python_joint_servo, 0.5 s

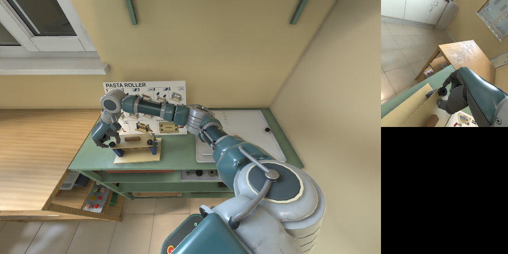R joints 62 24 -58 82 78 -73 -30, 580 30 124, 0 -3 -100, 22 97 -3, 19, tips 15 23 124, 15 72 125, 6 43 70, -10 40 63, -21 39 57. Torso joints 720. Base. Head -39 50. Camera 114 -52 617, 50 -40 -77, -63 -78 0
arm.servo_j([1.074, 0.415, -1.020, 1.437, 1.359, -1.266, -0.528])
arm.gripper.move(0.019)
arm.move_thumb(0.015, 0.023, 0.124)
arm.move_index(0.015, 0.072, 0.125)
arm.move_middle(0.006, 0.043, 0.070)
arm.move_ring(-0.010, 0.040, 0.063)
arm.move_little(-0.021, 0.039, 0.057)
torso.move(0.720)
base.move(0.000, 0.000, 0.000)
head.move(-0.680, 0.874)

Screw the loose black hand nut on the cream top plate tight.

arm.servo_j([1.251, 0.134, -1.062, 0.825, 1.657, -1.762, -1.646])
arm.gripper.move(0.005)
arm.move_thumb(0.015, 0.033, 0.124)
arm.move_index(0.015, 0.061, 0.125)
arm.move_middle(0.006, 0.044, 0.073)
arm.move_ring(-0.010, 0.040, 0.067)
arm.move_little(-0.021, 0.039, 0.060)
